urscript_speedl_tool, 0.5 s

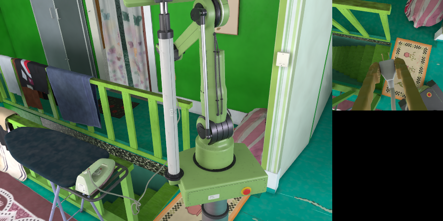R -24 764 1739, 9 91 41, 98 0 -20, 25. Camera 1908, -3 50 87, 100 7 0

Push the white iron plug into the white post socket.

speedl(in_tool([0.096, 0.260, 0.038, -0.05, 0.00, 0.17]), a=5)
rq_move(255)
